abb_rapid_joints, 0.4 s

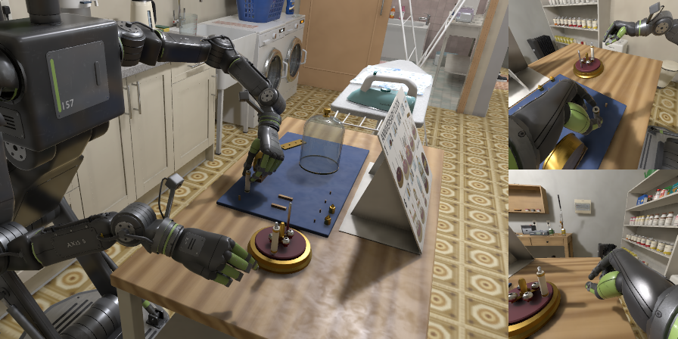R joints 13 13 -15 105 4 -38 51, 590 -128 77, 58 50 -65, 82 -36 46, 0, tips 15 37 124, 16 57 126, 6 44 75, -10 40 66, -21 39 59. L joints 68 67 -87 98 126 -43 -22, 436 209 63, -30 -45 -84, -78 62 -5, 12, tips 15 -27 124, 15 -66 125, 6 -43 74, -10 -40 66, -22 -39 59. Torso joints 438. Base. Camera 814 -677 596, -34 81 -47, 91 41 6
T_ROB_R: MoveAbsJ [12.7,13.1,-14.9,105.0,4.3,-38.0,51.3], vmax, fine, tool0;
T_ROB_R: g_MoveTo 0.0;
T_ROB_R: Set_thumb [15.0,36.8,124.4];
T_ROB_R: Set_index [16.1,56.5,125.6];
T_ROB_R: Set_middle [6.1,43.6,74.8];
T_ROB_R: Set_ring [-9.8,40.1,66.4];
T_ROB_R: Set_little [-21.3,39.3,59.3];
T_ROB_L: MoveAbsJ [68.3,67.3,-86.6,98.5,125.7,-42.7,-21.9], vmax, fine, tool0;
T_ROB_L: g_MoveTo 12.5;
T_ROB_L: Set_thumb [15.0,-27.2,124.3];
T_ROB_L: Set_index [15.1,-66.2,125.3];
T_ROB_L: Set_middle [6.3,-43.1,74.1];
T_ROB_L: Set_ring [-9.8,-40.3,65.8];
T_ROB_L: Set_little [-21.5,-39.3,59.3];
Set_torso [438.4];
Set_base [0.0,0.0,0.0];

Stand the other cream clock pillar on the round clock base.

T_ROB_R: g_MoveTo 0.4;
T_ROB_R: Set_thumb [14.9,36.9,124.4];
T_ROB_R: Set_index [15.8,56.7,125.7];
T_ROB_R: Set_middle [6.1,43.7,74.9];
T_ROB_R: Set_ring [-9.8,40.9,66.0];
T_ROB_R: Set_little [-21.1,39.3,59.3];
T_ROB_L: MoveAbsJ [68.3,67.3,-86.7,98.5,125.6,-42.6,-21.8], vmax, fine, tool0;
T_ROB_L: g_MoveTo 5.0;
T_ROB_L: Set_thumb [15.0,-32.2,124.3];
T_ROB_L: Set_index [15.1,-61.2,125.3];
T_ROB_L: Set_middle [6.2,-43.3,74.1];
T_ROB_L: Set_ring [-9.9,-40.2,65.5];
T_ROB_L: Set_little [-21.2,-38.5,58.7];
Set_base [-0.1,0.0,0.0];
